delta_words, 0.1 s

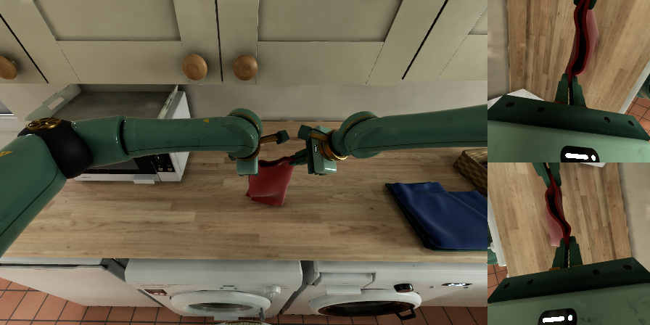R 144 412 408, -45 78 43, 0 -49 87, 5. L 25 419 406, 16 87 47, -1 48 -88, 5. Base. Head 0 46. Camera 1582, 0 72 70, 100 0 0

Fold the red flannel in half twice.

R right 6 down 15 near 17 tipaway 0 close 5 L right 5 down 14 near 17 tipaway 0 close 5 B500500500
